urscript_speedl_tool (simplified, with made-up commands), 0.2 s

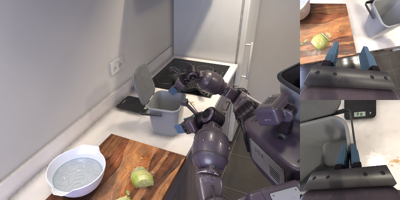R 96 788 1425, -63 74 21, 33 1 94, 10. L 109 691 944, -58 58 57, 70 -1 72, 54. Camera 981, -2 51 86, 100 5 0

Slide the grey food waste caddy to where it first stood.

right: speedl(in_tool([-0.018, 0.046, -0.014, -0.33, 0.03, 0.35]), a=5)
right: rq_move(255)
left: speedl(in_tool([0.000, 0.000, 0.000, 0.00, 0.00, 0.00]), a=5)
left: rq_move(109)
